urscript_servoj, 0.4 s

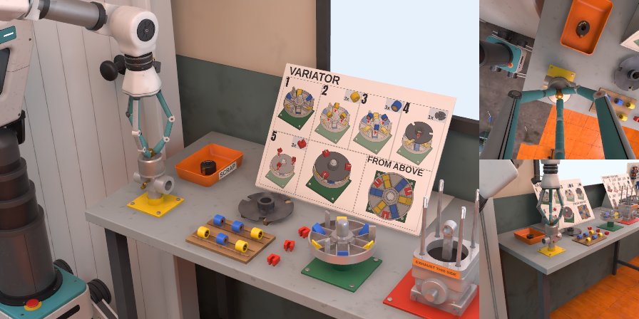R joints 131 10 -114 110 120 -65 93, 493 80 141, 0 0 -100, 99 -12 0, 13, tips 0 -13 198, 12 5 198, -10 8 198. Torso joints 271. Camera 1702 -989 952, -58 66 -47, 77 64 -5
servoj([2.2922, 0.1752, -1.9914, 1.9270, 2.0892, -1.1302, 1.6247])
rq_move(235)
set_thumb([0.000, -0.013, 0.198])
set_index([0.012, 0.005, 0.198])
set_middle([-0.010, 0.008, 0.198])
set_torso([0.271])

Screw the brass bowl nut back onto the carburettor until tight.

servoj([2.3509, 0.1366, -2.0468, 1.9127, 2.1601, -1.0816, 1.9678])
rq_move(255)
set_thumb([0.000, 0.004, 0.192])
set_index([-0.012, -0.004, 0.188])
set_middle([0.006, -0.008, 0.189])
